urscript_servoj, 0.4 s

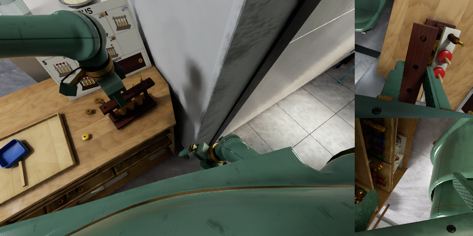R joints -15 29 -27 115 60 -70 85, 238 -107 676, 9 56 -82, -63 -61 -48, 110. L joints 106 28 -107 108 119 -89 40, 440 94 935, 0 -1 -100, 91 42 0, 29. Torso joints 308. Camera 139 -16 1323, 44 -11 -89, -25 -97 0
servoj([-0.2568, 0.5009, -0.4737, 2.0155, 1.0514, -1.2136, 1.4821]) # right
rq_move(0) # right
servoj([1.8467, 0.4889, -1.8687, 1.8928, 2.0688, -1.5552, 0.6975]) # left
rq_move(188) # left
set_torso([0.308])

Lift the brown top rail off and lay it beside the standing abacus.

servoj([1.8494, 0.4889, -1.8687, 1.9050, 2.0716, -1.5535, 0.7073]) # left
rq_move(254) # left
